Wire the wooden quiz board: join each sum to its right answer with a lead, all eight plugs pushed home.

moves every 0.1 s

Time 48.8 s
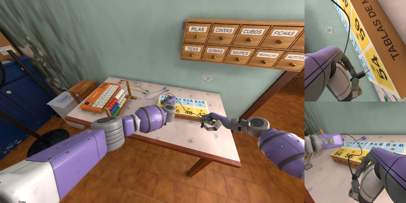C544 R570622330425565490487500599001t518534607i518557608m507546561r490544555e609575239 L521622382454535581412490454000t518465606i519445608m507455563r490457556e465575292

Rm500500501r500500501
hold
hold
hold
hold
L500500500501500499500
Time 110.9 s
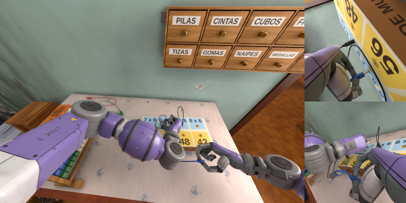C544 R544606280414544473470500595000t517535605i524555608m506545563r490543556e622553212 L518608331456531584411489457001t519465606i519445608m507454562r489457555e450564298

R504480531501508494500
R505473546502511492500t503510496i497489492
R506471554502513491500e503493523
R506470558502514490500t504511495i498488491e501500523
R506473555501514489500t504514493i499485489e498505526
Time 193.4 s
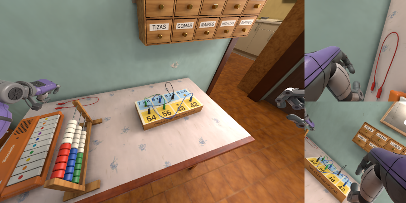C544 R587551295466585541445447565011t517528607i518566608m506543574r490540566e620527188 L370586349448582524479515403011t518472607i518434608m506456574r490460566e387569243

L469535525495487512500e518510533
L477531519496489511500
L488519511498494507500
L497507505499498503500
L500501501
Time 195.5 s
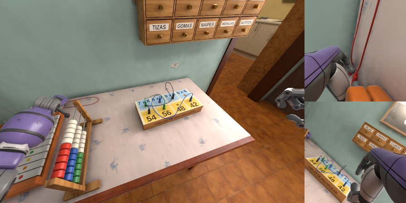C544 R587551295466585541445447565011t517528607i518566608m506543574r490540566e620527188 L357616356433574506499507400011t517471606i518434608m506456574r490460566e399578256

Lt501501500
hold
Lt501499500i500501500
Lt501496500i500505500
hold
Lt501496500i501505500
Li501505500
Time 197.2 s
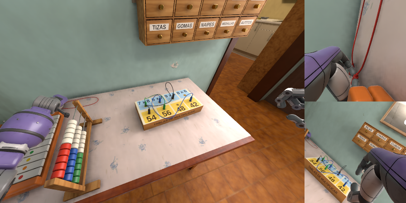C544 R587551295466585541445447565011t517528607i518566608m506543574r490540566e621527188 L357614356433574506499507400001t517466607i519444608m506456569r490460561e399578255

L500481500t502484490i503514491m500500497r500499497
L500478500t501488492i502511493m500500497
L500476500m500500497r500499497
L500476500m500500497r500499498
L500484500
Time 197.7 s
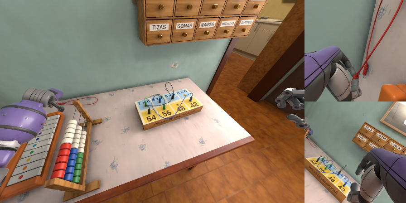C544 R587551295466585541445447565011t517528607i518566608m506543574r490540566e621527188 L357603356433574506499507400001t517466607i519444608m506456564r490459556e396575255

hold
Lt502488493m500499499r500498499
hold
L500500500
R500496500e500496499 L500496500
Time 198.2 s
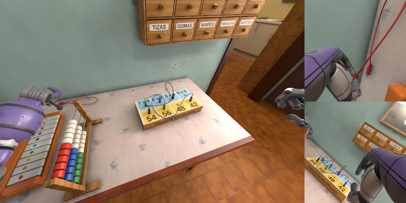C544 R587551295466585541445447565011t517528607i518566608m506543574r490540566e621527188 L357601356433574506499507400001t517466607i519444608m506455563r490456555e395574255

R500490499501500500500e500489498 L500489500e501491500
R500482499e500481498 L500481501501500500500e501484500
R500476500e501478499 L500476501e501480500
R500473500e501477500 L500473500e500478501
R500474500e501478500 L500474500e501478501
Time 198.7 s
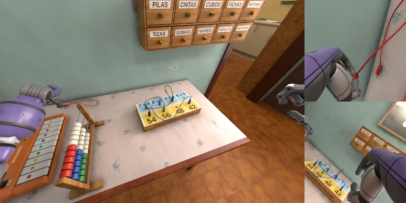C544 R588549296466584542445446564011t517528607i518566608m506543574r490540566e621526189 L357598358433574506499508400001t517466607i519444608m506455563r490456555e395574257

R500479500500500500500e501479499 L500478500e502479500
R500477500e501478499 L500477500e502478500
R500478500e501478499 L500478500e502478500
R500479500e501478499 L500479500e502478500
R500481500e501478499 L500481500e503479500
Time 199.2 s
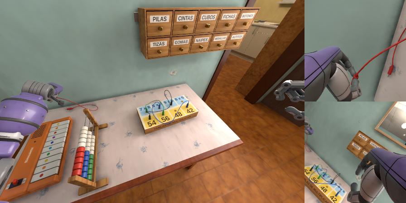C544 R588548299466584542445446564011t517528607i518566608m506543574r490540566e622525192 L357598360433574506499508400001t517466607i519444608m506455563r490456555e397573260

R500480500e501478499 L500480500e503478500
R500482500e502478500 L500483500e504478500
R500486501e502476500 L500486500e505478499
R500494501499500500500e502480501 L500495499e506484499
L500503499499500500500e504495500
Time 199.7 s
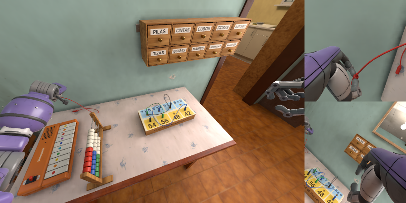C544 R588553304466584542445446564011t517528607i518566608m506543574r490540566e623526197 L357602365433574506499508400001t517466607i519444608m506455563r490456555e399575265

R500501500
L500499500
hold
R500499500
hold
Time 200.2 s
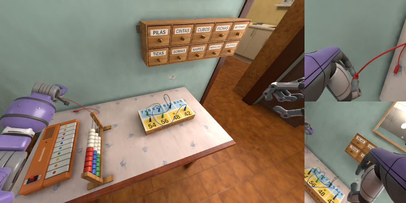C544 R588553304466585541445447565011t517528607i518566608m506543574r490540566e623526197 L357603365433574506499507400001t517466607i519444608m506455563r490456555e400575265

L500499500
R499501502500500499500 L505499501500500498500
R498502504500499497500 L513499502500500495500
R498503507501498496500 L520498504500500494500
R498504508501498496500 L523497507500501493500
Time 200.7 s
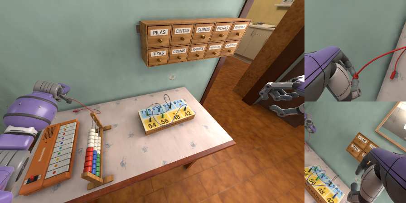C544 R588554306469586541442449563011t517528607i518566608m506543574r490540566e624526199 L364603366438578506500507400001t517466607i519444608m506455563r490456555e401576266

R497505509501498496500 L527497509499501492500
R496505509501498495500 L530496511499501492500
R496505510501498494500 L533495512500501492500
R497505511501498495500 L535494513500501492500
R496505512502497495500 L539494514499500491500
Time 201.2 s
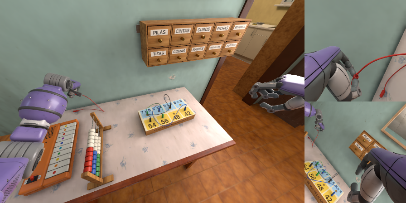C544 R586557312475587542435453560011t517528607i518566608m506543574r490540566e625527206 L381601372450587506499506400001t517466607i519444608m506455563r490456555e406576272

R496506513502497494500 L540494515499500491500
R496506514502497494500 L542494515500501490500
R495507514502497494500 L544494514500501490500
R495507514502497494500 L544494513499501490500
R495507515502497493500 L546494513499501490500
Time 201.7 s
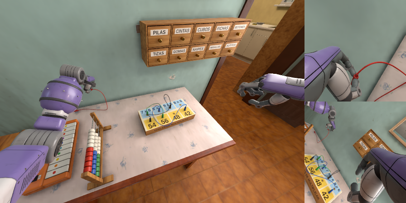C544 R584561319482588543427459555011t517528607i518566608m506543574r490540566e626528214 L404598380466594505499505400001t517466607i519444608m506455563r490456555e416576282

R495507516503497493500 L547494513500501489500
R495508516503497494500 L548495512500501489500
R495508516503496494500 L549496511499501489500
R494508516503496493500 L549497509499501489500
R494509516504496493500 L549497508500501489500
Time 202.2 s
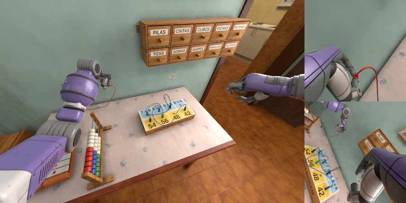C544 R581565328490588547419465547011t517528607i518566608m506543574r490540566e627530224 L431596385486599505498505400001t517466607i519444608m506455563r490456555e428575289

R494509517504496493500 L550498506499500489500
R495510517504496493500 L549499504499500489500
R495510517504496494500 L548500503500501488500
R494511517505495494500 L549501502500501488500
R494510517505495494500 L548501500499501488500e518501503
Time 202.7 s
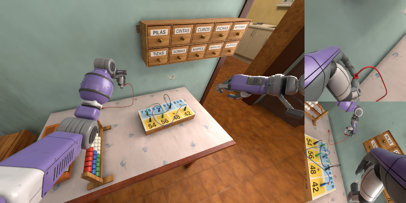C544 R578571337496585553412472538011t517528607i518566608m506543574r490540566e626533234 L457596387506600504498504400001t517466607i519444608m506455563r490456555e440575292

R494510517505495494500 L547502498499501489500e511501501
R495511517505496494500 L546504497499501489500t500487492e505501500
R495512517505496493500 L546506494499501488500e503503499
R495512517505495494500 L544506493499500488500t501484490i503514491e503504498
R495512517506495494500 L543507491499500488500t503482488i504517489e502504497
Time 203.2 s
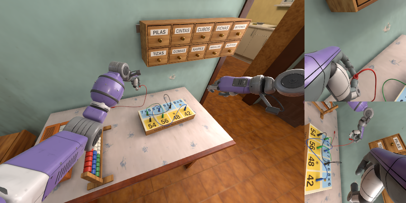C544 R576576346500580560406479527011t517528607i518566608m506543574r490540566e623537243 L482599385526596502498502400001t516466606i518443609m506455563r490456555e444576292

R494513517506495495500 L543507490500501489500t503485491i503514491e502505496
R495512516506495495500 L540508489500501489500t503486492e501506495
R495514516505495495500 L540511487499501489500t502488493i502511493e503508494
R496513516506495494500 L538511486499500489500e501507494
R495514515506495495500 L536511485499500489500e499506495
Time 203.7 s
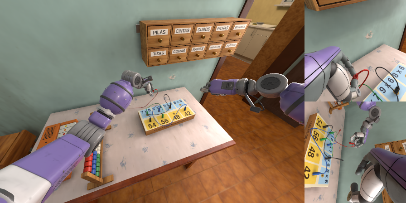C544 R573583355501573568402486517011t517528607i518566608m506543574r490540566e620541250 L503603378544590501497502400001t515466606i518443609m506455563r490456555e445579290

R496514514506495495500 L534512485499501489500e500507494
R496515514505495496500 L533514484499501489500e500508493
R496514514506495496500 L533514484499501490500e503510492
R496515513506495496500 L530514484499500491500e507512490
R496516512505495496500 L528516483499500490500
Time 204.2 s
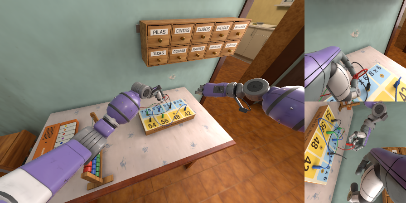C544 R571591362500566575401492506011t517528607i518566608m506543574r490540566e616548256 L521610370560580499497501400001t515466606i518443609m506455563r490456555e447584286

R497515511505496497500 L526515485500500491500
R497516510505496497500 L524517486500500491500
R497516510505495497500 L523516487500500492500
R498516509505496497500 L520516488499500492500
R498517508505496497500 L519516490499501493500
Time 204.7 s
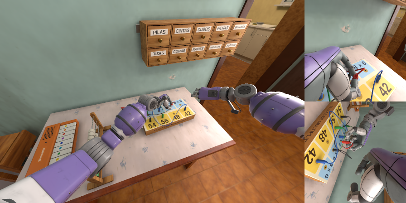C544 R570599368497559581400497498011t517528607i518566608m506543574r490540566e611555261 L533618363571570498496500400001t516466606i519443609m506455563r490456555e453590279

R498517507504496498500 L517516493499501493500
R499517506504496498500 L515515495500500494500t503488493i502513492
R500511504e495505503 L509511498500499496500
R499505501 L504505499
hold
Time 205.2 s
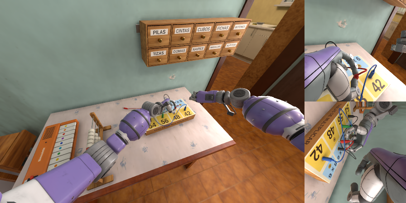C544 R569604370494555583400500493011t517528607i518566608m506543574r490540566e607560263 L539623361576565498497500400000t516465606i523445609m506455563r490456555e457592277

hold
hold
hold
hold
hold
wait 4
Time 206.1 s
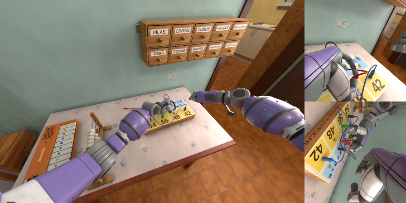C544 R569604370494555583400500493011t517528607i518566608m506543574r490540566e607560263 L539623361576565498497500400000t515464605i523445609m506455563r490456555e457592277

hold
hold
hold
hold
hold
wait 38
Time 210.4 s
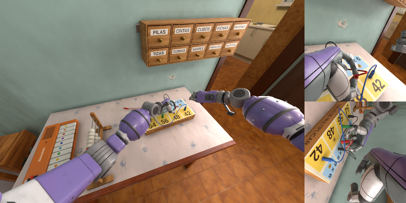C544 R569604370494555583400500493011t517528607i518566608m506543574r490540566e607560263 L539623361576565498497500400000t515464605i523445609m506455563r490456555e457592277

L501502500493501500500
L502504499486501501500
L502504499483500501500t504487494i498513492
L502504499483500501500t504488495i498511493
L501502499489500501500
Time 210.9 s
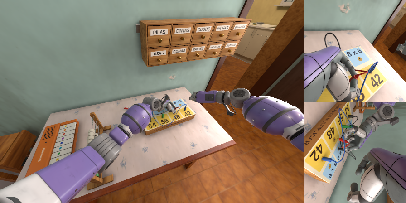C544 R569604370494555583400500493011t517528607i518566608m506543574r490540566e607560263 L540625360576563481496476403000t515465606i518444609m506455563r490456555e460588282

L501500500496500500500i503513491
hold
hold
hold
hold
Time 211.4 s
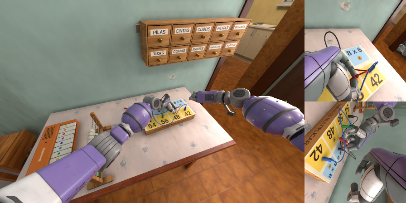C544 R569604370494555583400500493011t517528607i518566608m506543574r490540566e607560263 L540625360576562481496475403001t516465606i518444609m506455563r490456555e460587283

hold
hold
hold
L501500500506500496500
L502500499511500491500
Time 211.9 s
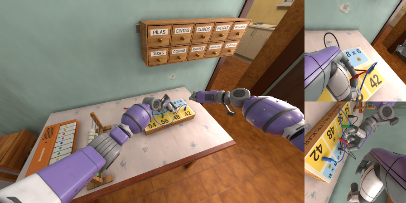C544 R569604370494555583400500493011t517528607i518566608m506543574r490540566e607560263 L540625360578561484495480402001t516465606i518444609m506455563r490456555e460588282

L501501499513500489500t503486492i503514491
L501500500513500490500t503487494i503513492
L501500500508500493500
L501500500503500497500
hold
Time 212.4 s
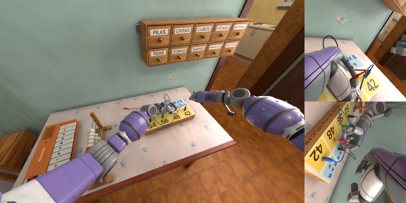C544 R569604370494555583400500493011t517528607i518566608m506543574r490540566e607560263 L541624360585553492494495400001t516465606i518444609m506455563r490456555e458592277

hold
L500501500500500499500
L500503500501500498500
L500505500
L501505500
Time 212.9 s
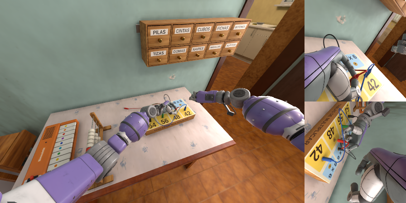C544 R569604370494555583400500493011t517528607i518566608m506543574r490540566e607560263 L541626360586551493493496400001t516465607i518444609m506455563r490456555e458592277

L501505500
L500505500
hold
hold
hold
hold
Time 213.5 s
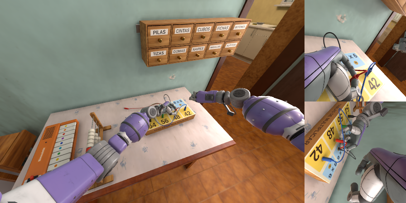C544 R569604370494555583400500493011t517528607i518566608m506543574r490540566e607560263 L541627360586551493493496400001t516465607i518444609m506455563r490456555e459592277

hold
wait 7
L499502500501500504500
L497503500501500508500
L496504500501500510500t503486493i503514491
L496506500501500511500t503483491i504516489
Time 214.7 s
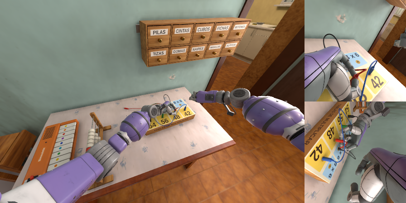C544 R569604370494555583400500493011t517528607i518566608m506543574r490540566e607560263 L540628361580560494494498400001t517466607i519444609m506455563r490456555e459592277

L496507500501500512500t503481489i504518487
L496507500501500511500t503478487i505520485
L497505499500500507500t503476484i505522482
L497504499t503474482i506524480
hold
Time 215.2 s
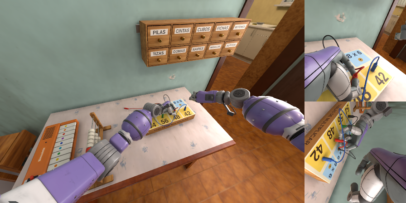C544 R569604370494555583400500493011t517528607i518566608m506543574r490540566e607560263 L539629361572569494494498400001t518465606i519444609m506455563r490456555e460591278

hold
hold
hold
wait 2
L499502500
L500501500500500500500t502479486i504520484m500501502r500501502
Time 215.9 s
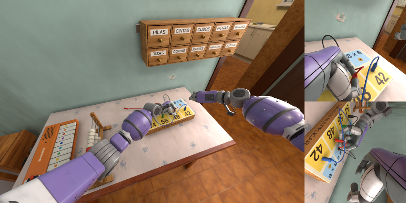C544 R569604370494555583400500493011t517528607i518566608m506543574r490540566e607560263 L539629361572569494494498400000t518465606i519444610m506455563r490456555e460591278

Lt501491496i502507493m500501507r500501505
L499500499501500502500t500502500i500495498m500501507r500503509
L500497499503500514500t500505500i499492498m500500506r500501507
L501494499505499526500t499506501i498492499m500500506r500501505e510493506
L502491500506498531500r500501503e512487513
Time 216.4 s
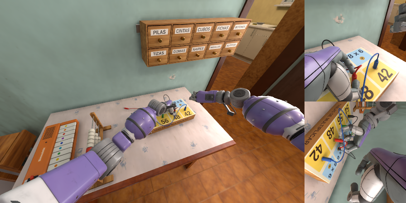C544 R569604370494555583400500493011t517528607i518566608m506543574r490540566e607560263 L539629360553585499495502400008t518469607i518436607m506456573r490459565e462590279

L502491499507498531500i499499500e512482517
L501493499506499529500t500500499e512479519
L501493499506499527500t500499499i500502500e514475521
L501495499505499524500e515475519
L501495500504499520500e515476516
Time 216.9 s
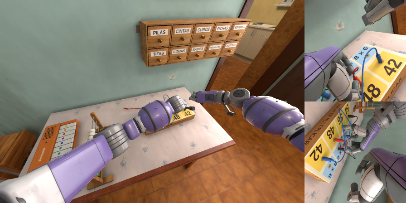C544 R569604370494555583400500494011t517528607i518566608m506543574r490540566e607560263 L538626361508599510495510401008t517470606i518436607m506456574r490460566e468580288

L500497500502500513500e511485510
R500500500
hold
hold
L500501501t500498500i500502500
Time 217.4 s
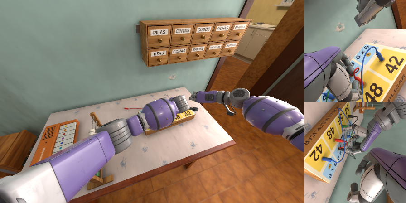C544 R569604370494555583400500493011t517528607i518566608m506543574r490540566e607560263 L537625361501599511494511401008t517469606i518436607m506456574r490460566e471576290

L500501502t500496500i500504500e500495503
Li500504500e500495504
L500500501t500497500i500505500
L500503499t500498500i500505500
L500504499t500498500i500505500e499498502
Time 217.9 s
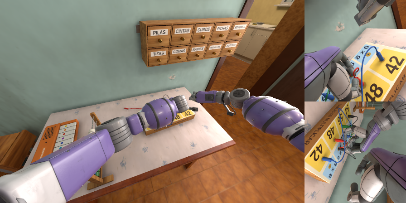C544 R569604370494555583400500493011t517528607i518566608m506543574r490540566e607560263 L537626361501599510494510401000t517465606i518443608m506456574r490460566e471575291

L500506499t500498500i500505500e499497503
L500507500t500498500i500505500e499497503
L499510499t500498501i500499500e500499501
L498514499t500497501i500499500e501500500
L498517499e502500500
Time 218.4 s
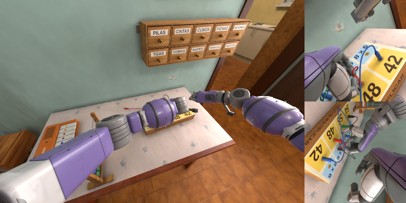C544 R569604370494555583400500493011t517528607i518566608m506543574r490540566e607560264 L538628361501599511493512401000t517462604i519442607m506456574r490460566e471573293

L498518500t501498502i500500501e502501500
L498518500i500499501e502503499
L498518499498499501500
L498517500i499498502
Lt501503503i499500502
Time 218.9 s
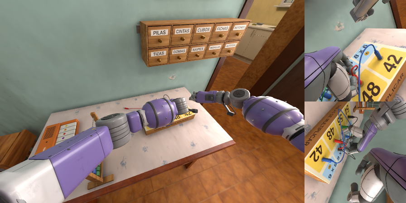C543 R569604370494555583400500493011t517528607i518566608m506543574r490540566e607560264 L538628361502599512494512401000t516461603i519440605m506456574r490460566e470572294

L498515500t502501502i500502501m500500499r500500499
L499510500499500501500t502503503i500500502e500499501
L500504500500500500500t501507504i499496503e497495504
L500501500t501509505i499494503m500500501r500500501e498497502
L500500500t500509504i498493503r500500501e500500499
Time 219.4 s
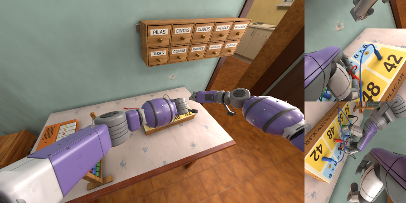C544 R569604370494555583400500493011t517528607i518566608m506543574r490540566e607560263 L538628360502599512494512401007t518469606i518437607m506456574r490460566e469571294

L500493500e500499500
L500487499t500502500i500499500
L500479500
R500499499499501500500 L498475500500501500500
R498487494495505503500 L490469497502504500500
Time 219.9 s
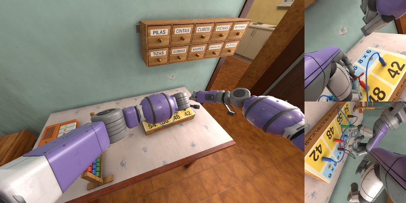C544 R569604370495556583400499495011t517528607i518566608m506543574r490540566e607559263 L537619360502599512493512401011t517472606i518434608m506456574r490460566e467569296

R496474488490509506500 L478467493504508500500
R494468482487512508500 L466464490506511499500e443494507
R494468479485514510500 L457464487507513499500
R494471476484515512500 L451465485507514498500
R494472474484515514500 L447464484507515498500
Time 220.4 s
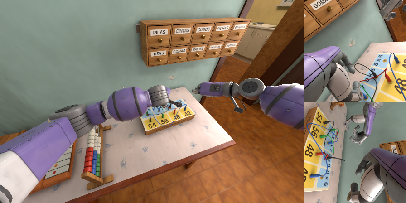C544 R567588359502574567403484520011t517528607i518566608m506543574r490540566e616544257 L517600355508597523473525407011t517472606i518434608m506456574r490460566e438566297

R494473472484514516500e513474483 L443464483507516498500e422481481
R494474471484514518500 L440465482507517497500e420474473
R494476471486514519500 L439466482507517496500e423470463
R495478470487513519500 L438467483507517495500e427466453
R495479471489511519500 L441469483507516495500e438463449
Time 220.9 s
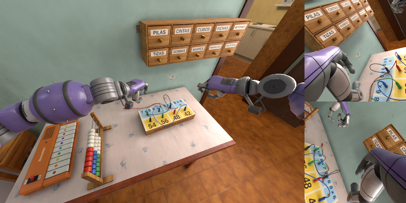C544 R563576343490588547420464549011t517528607i518566608m506543574r490540566e622534247 L487581346522592532449539423011t517472606i518434608m506456574r490460566e399553282

R496482473491510519500 L444472484506516495500e448461447
R496485477493509517500 L452476487505514495500e463465453
R497487481495507514500 L460479490505512495500
R498490484496506513500 L467484492504510496500
R499492486498505512500 L471486494503509496500
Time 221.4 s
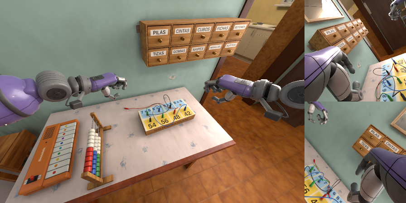C544 R561568332471587541440450563011t517528607i518566608m506543574r490540566e626532234 L465570340536587534437550440011t517472606i518434608m506456574r490460566e380537258

R499493489499504510500 L477487495503508496500
R499496493499503506500 L486492497
R499498498499501502500 L496498499501502499500
L500500501500501500500
hold
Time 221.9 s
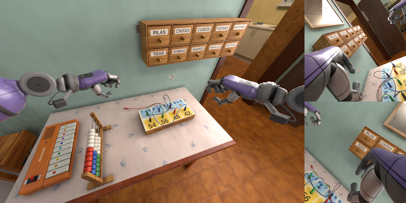C544 R560567329467585541446447565011t517528607i518566608m506543574r490540566e626532230 L460567339541585534435553446011t517472606i518434608m506456574r490460566e378534253

hold
B500500501
B503497509
B510493523
B517487541
